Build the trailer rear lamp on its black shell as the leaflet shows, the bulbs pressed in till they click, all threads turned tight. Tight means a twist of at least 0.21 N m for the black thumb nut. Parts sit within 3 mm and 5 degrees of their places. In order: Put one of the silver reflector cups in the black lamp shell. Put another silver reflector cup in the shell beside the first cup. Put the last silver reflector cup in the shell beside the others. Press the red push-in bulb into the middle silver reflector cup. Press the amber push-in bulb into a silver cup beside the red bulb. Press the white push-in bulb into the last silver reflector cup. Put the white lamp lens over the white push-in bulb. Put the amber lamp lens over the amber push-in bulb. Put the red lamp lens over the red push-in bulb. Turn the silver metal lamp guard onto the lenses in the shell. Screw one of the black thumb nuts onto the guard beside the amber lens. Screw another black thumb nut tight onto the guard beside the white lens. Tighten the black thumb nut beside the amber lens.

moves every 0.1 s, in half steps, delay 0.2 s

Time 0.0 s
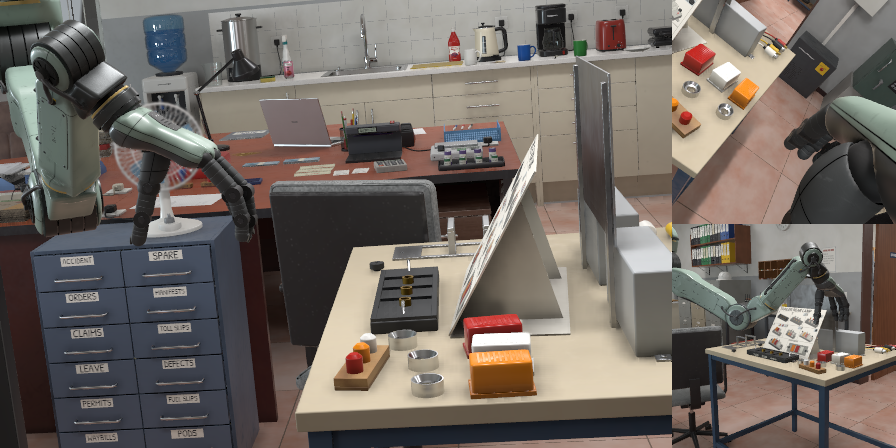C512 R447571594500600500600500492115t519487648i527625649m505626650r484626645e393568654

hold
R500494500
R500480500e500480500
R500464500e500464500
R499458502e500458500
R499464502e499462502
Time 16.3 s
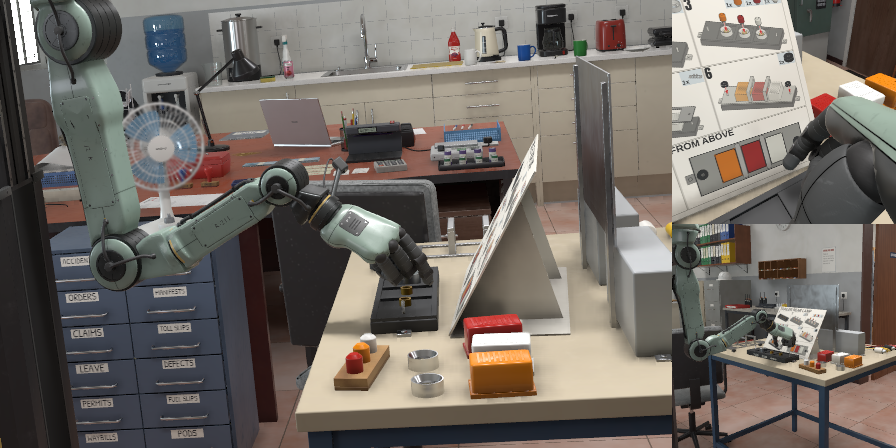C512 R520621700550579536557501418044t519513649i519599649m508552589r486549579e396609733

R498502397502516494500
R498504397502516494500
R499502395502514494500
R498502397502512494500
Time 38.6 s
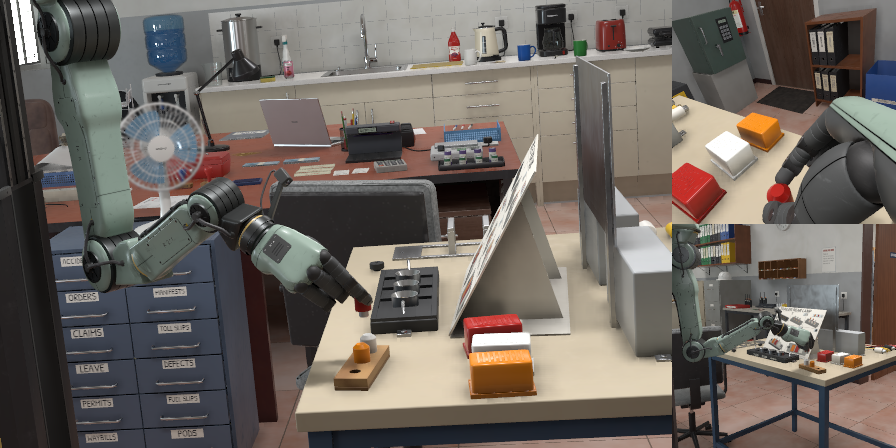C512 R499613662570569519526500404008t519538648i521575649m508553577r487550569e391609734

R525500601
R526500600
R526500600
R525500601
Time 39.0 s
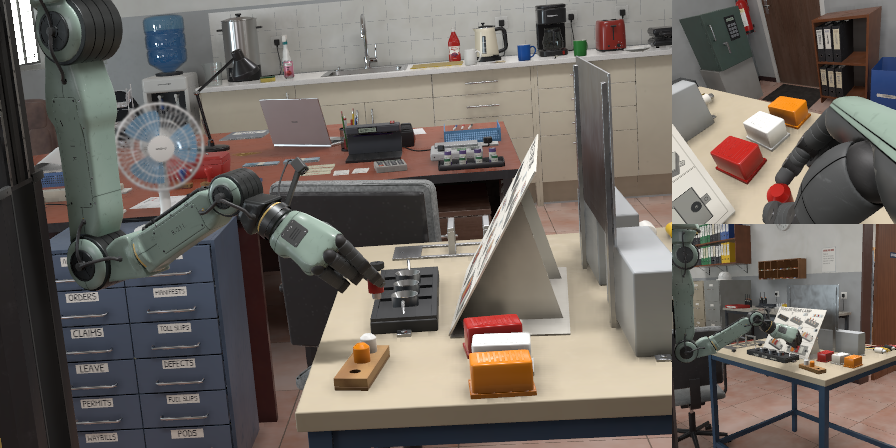C512 R505613684570569519526500404008t519538648i521575649m508554576r487551567e383609739

R523500600
R524500599
R526500600
R526502600
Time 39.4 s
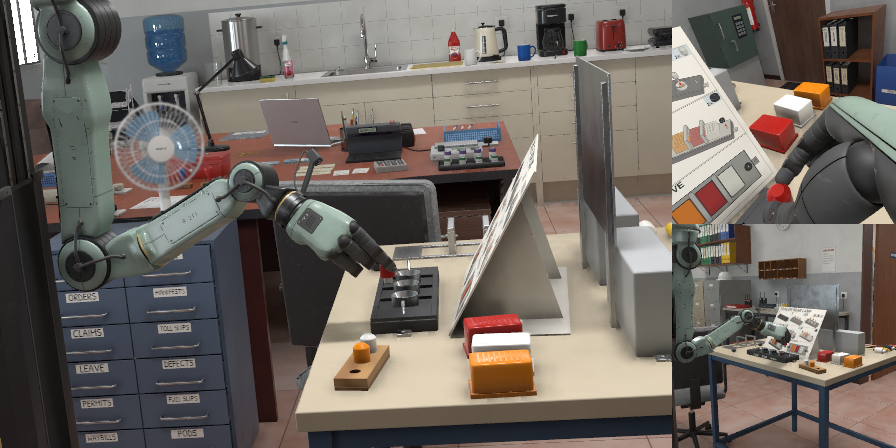C512 R511613707570568519526499404008t519538648i521575649m508554576r487551567e381609737

R525508594
R522516586
R516526563
R509534539
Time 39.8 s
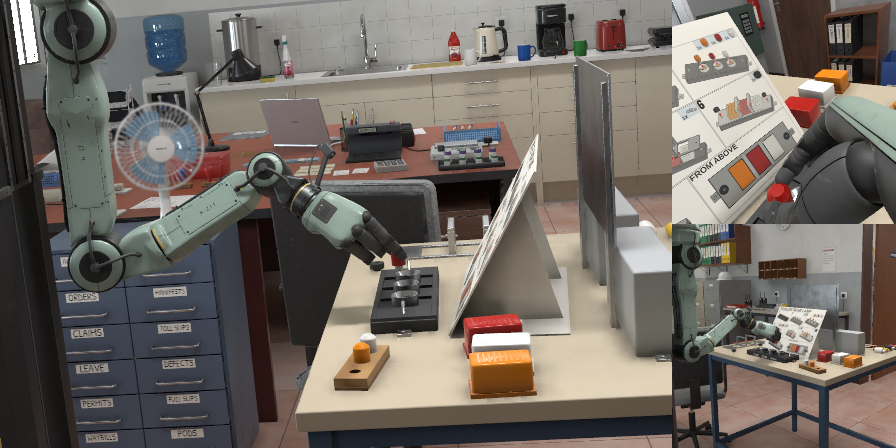C512 R517616730571568519526499404008t519538648i521575649m508554576r487551567e386609736

R504534517
R501530506
R500518500
hold
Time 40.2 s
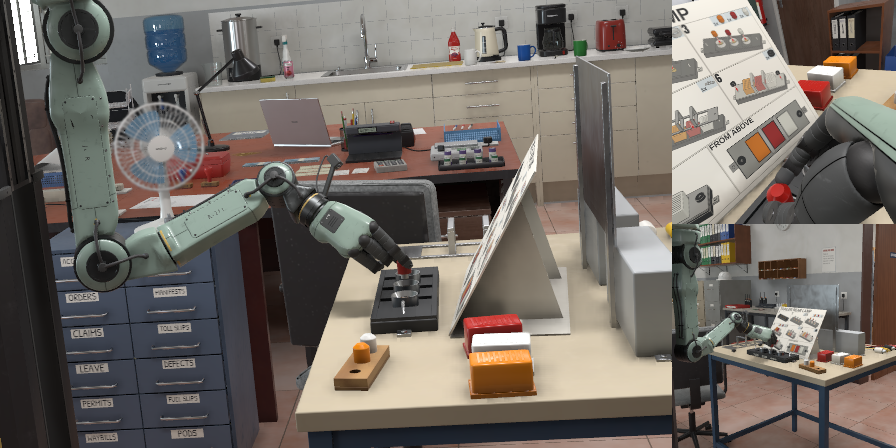C512 R518622733570568519527500404008t519538648i521575649m508554576r487551567e385609735

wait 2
R500500500
R501504498502500501500
R503506500
R502506501502500501500
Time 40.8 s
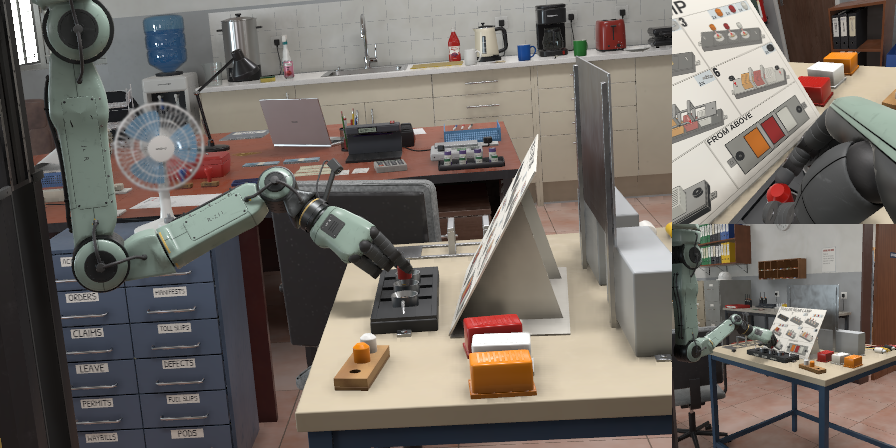C512 R518623733570568520527500404008t519538648i521575649m508554576r487551567e385609735

R500508500
R500508500
R500506500
hold
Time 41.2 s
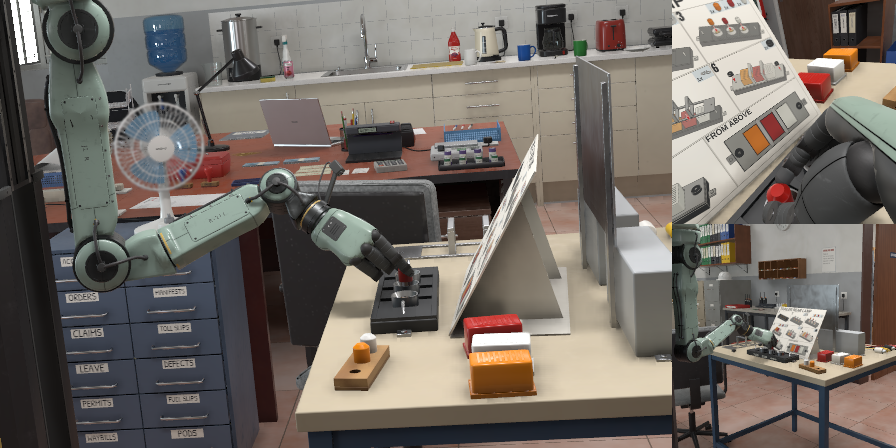C512 R518625733570569521527501404008t519538648i521575649m508554576r487551567e385609735

hold
hold
R499502502t503521493i504479493r500500501
R499504502t504530489i505470488
R500506500t504530488
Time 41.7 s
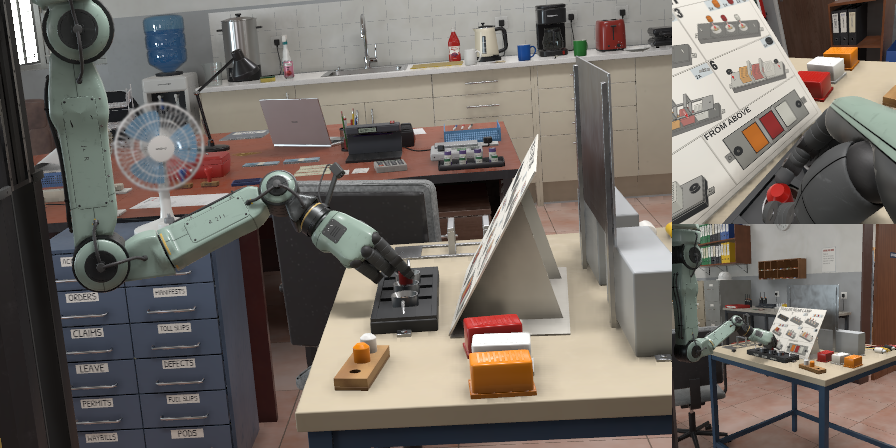C512 R519625733570569520527501404008t519538648i521575649m508554576r487551567e385609735

R501508498t504531488i500470487
R499512494t503521492i495492496
R501514493t502517494i494496498
R501520493i497493497
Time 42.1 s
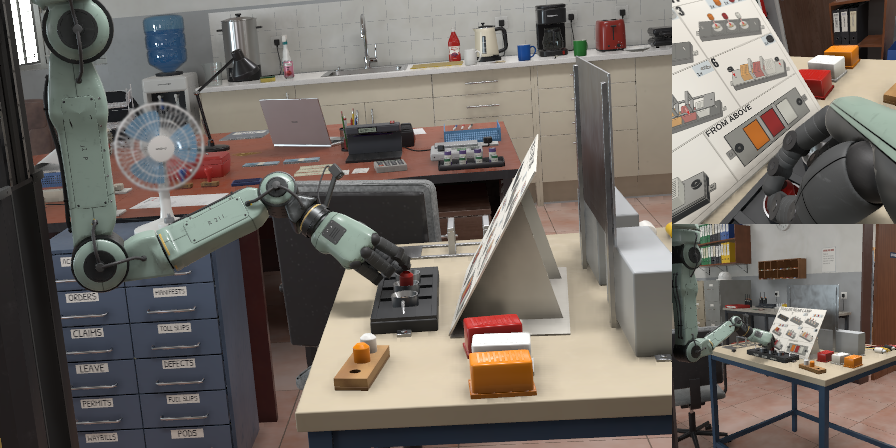C512 R518626734570568521528501404000t519548645i530556644m508554576r486551568e385609735

R498528490t505515495i499494498m500499501
R501502496500500500500
Rt506517495i500494498m499500500
R501504496m500501499
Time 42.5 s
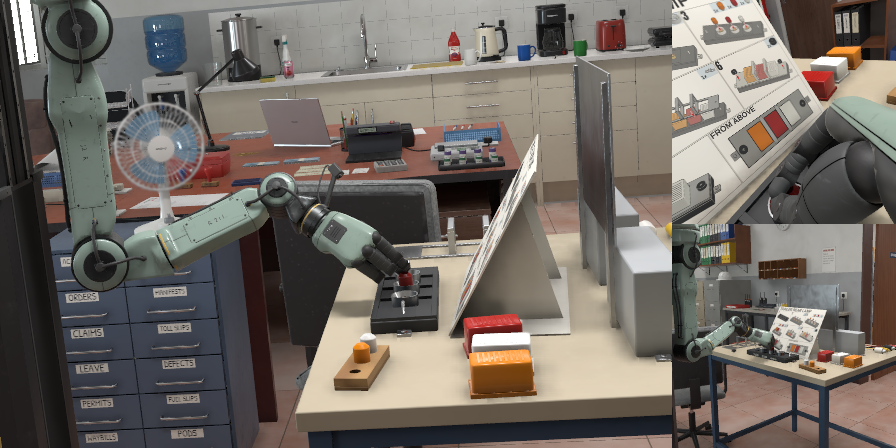C512 R519625735571567521528501404000t516547646i525556644m508554577r486551568e385609735

Rt506513496i500496499
Rt506509498i500500501m500500501r500500501
Rt505504500i499504502m500499503r500499502
R499504494t505502500i499506502r500499503
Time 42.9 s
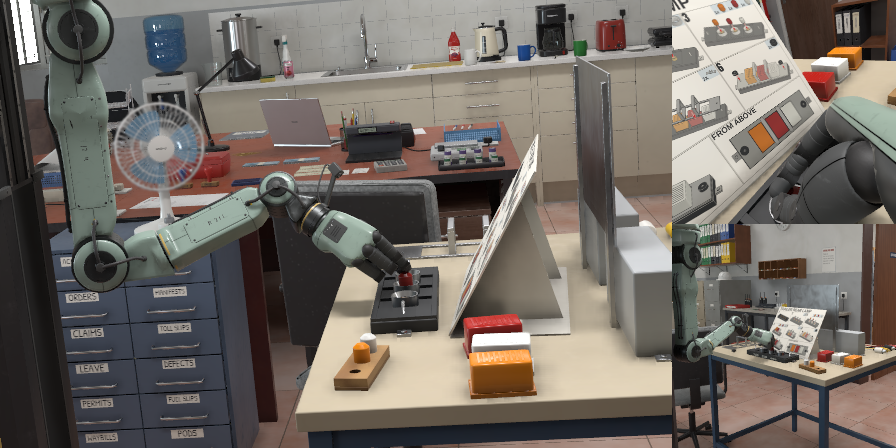C512 R519625735571567522528501404000t515547646i524558646m508554576r486551568e385609735

R498502496t504494501i497515503m500499506r500498505
R498500496t504485501i496524504m500500507r500499507
Rt503482502i496525504m500499508r500499507
Ri497521502m500501504r500499506
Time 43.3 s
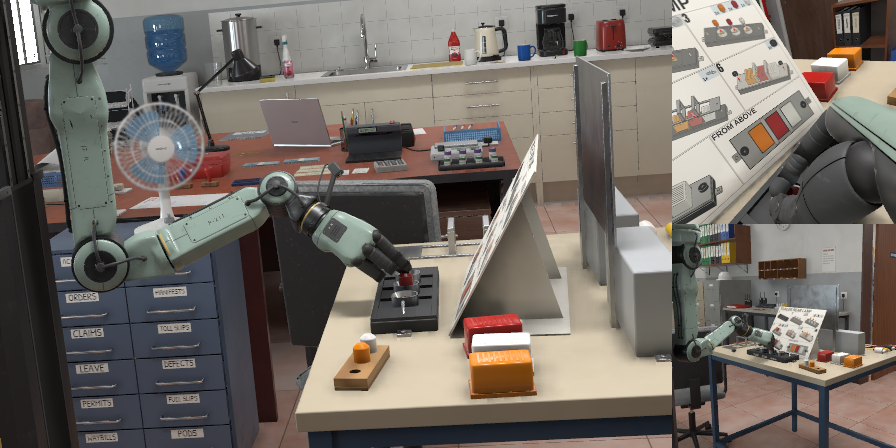C512 R519624735571567521528501404000t518543648i523563647m508553581r487549572e385609735

Rt500493500i499509500m500500503
R500496500i500502500m500500502
R502494501i500498500
R500484500m500500502
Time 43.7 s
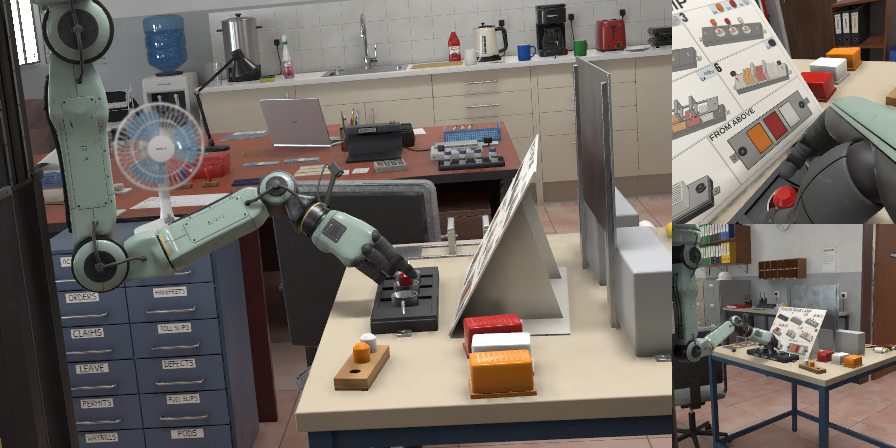C512 R519624734571567521528501404024t520527649i520587650m508553588r487548579e385609735

R498466499
R494458482
R489462454
R483474426
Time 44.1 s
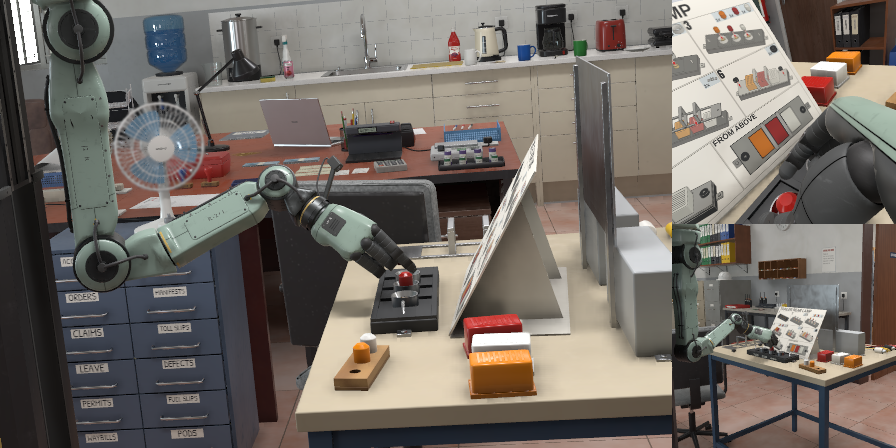C512 R518618733571567521528501404023t520527648i520586650m508553590r487548580e386609736

R479488410
R477500403
R477504400
R475502399
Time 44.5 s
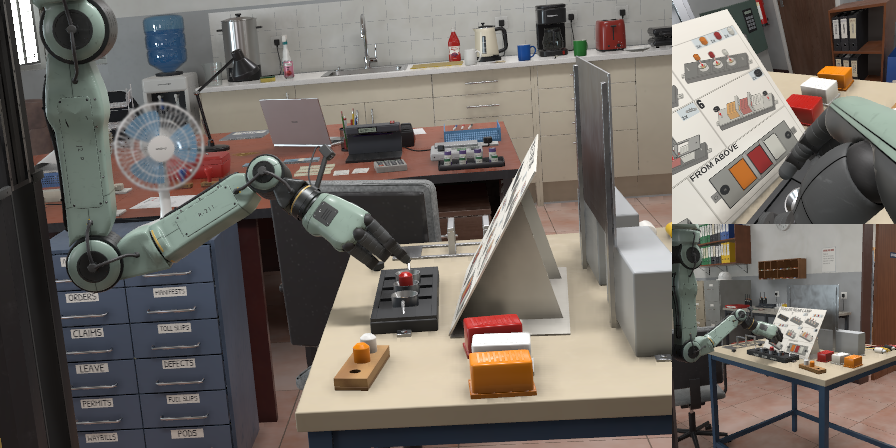C512 R514615714571567522529501404023t520527648i520586650m508553590r487548580e382609737

R477502400
R477504400
R477504400
R477504400497502500500
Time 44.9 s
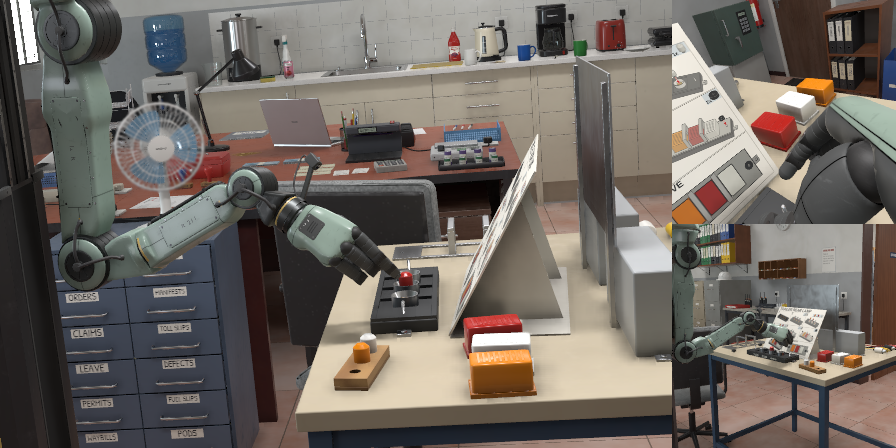C512 R509615694571567522529502404023t520527648i520586650m508553590r487548580e382609739

R476504401
R476504401
R477504400
R479506404
